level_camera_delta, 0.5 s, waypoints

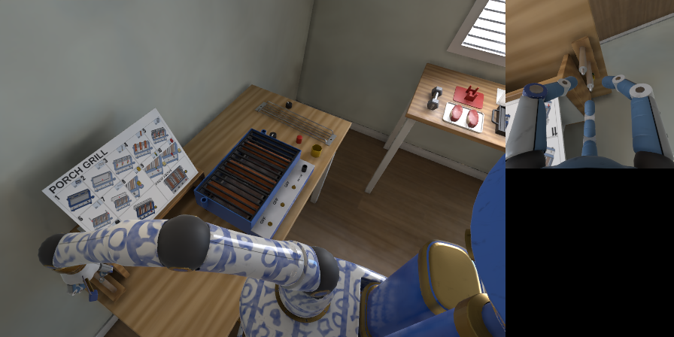R -447 834 272, -19 98 12, -97 -17 -16, 44, tips 0 -30 146, 26 15 147, -26 15 146. Base. Camera 1020, 2 77 63, 100 -3 0

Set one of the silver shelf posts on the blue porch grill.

R475505531500511503501t500500500i501500499m499500500 B500500500
